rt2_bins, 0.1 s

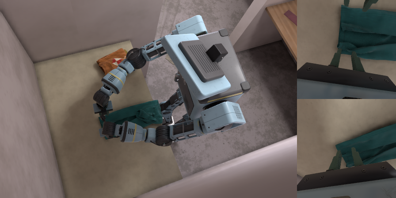R 552 -33 65, 0 16 -99, -100 1 0, 32. L 546 91 61, 0 -14 -99, -100 0 0, 32. Base. Camera 570 485 1670, -19 -32 -93, -96 25 11

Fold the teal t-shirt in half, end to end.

0 128 128 128 128 128 128 181 128 128 128 128 128 128 181 133 119 133
